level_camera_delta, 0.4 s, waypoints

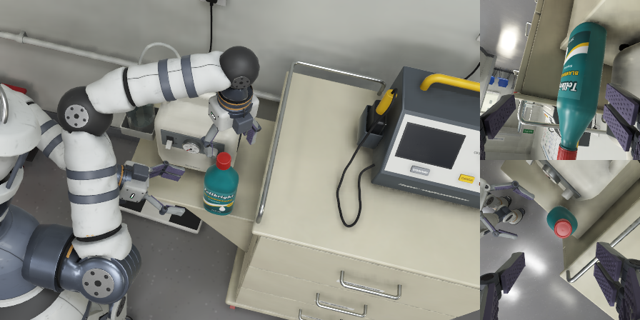R 45 766 485, -1 100 0, 87 0 50, 84. L -62 971 460, 89 45 1, -11 19 97, 103. Camera 1132, 8 86 50, 100 -9 0

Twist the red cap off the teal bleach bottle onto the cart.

R498531506500560499491 L528545530518512474495
